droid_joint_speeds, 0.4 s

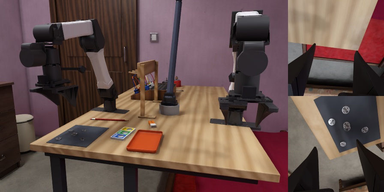R joints -1 26 74 81 87 4, 397 -294 117, -2 5 -100, 9 99 4, 75. L joints 1 24 77 78 91 4, 396 296 111, 0 2 -100, -5 100 2, 75. Camera 1033 237 304, -92 -33 -20, -34 94 0

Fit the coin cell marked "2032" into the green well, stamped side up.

[0.06, -0.01, 0.28, -0.55, 0.06, -0.08, 0.30, 0.00, 0.00, 0.00, 0.00, 0.00, 0.00, 0.00]
